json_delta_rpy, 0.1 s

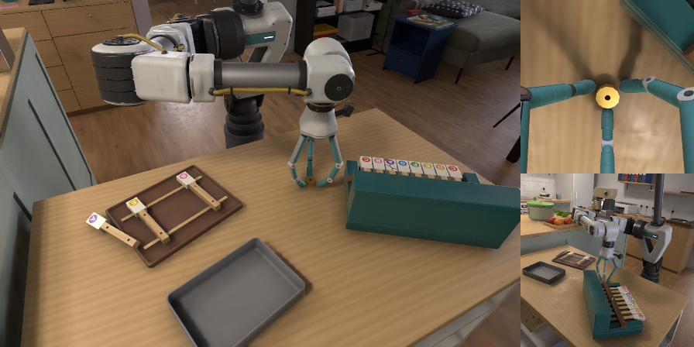R 543 -25 15, -1 0 -100, 92 -39 -1, 35, tips 0 -24 199, 21 12 199, -21 12 200. Base. Camera 1036 -367 536, -70 29 -65, 39 92 0

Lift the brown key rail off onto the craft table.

{"arm": {"position": {"x": 0.2, "y": -0.1, "z": 8.8}, "grip": 0.24, "thumb": {"thumb_x": 0.0, "thumb_y": -5.9, "thumb_z": 0.0}, "index": {"index_x": 4.8, "index_y": 3.0, "index_z": 0.0}, "middle": {"middle_x": -4.7, "middle_y": 3.0, "middle_z": 0.0}}}
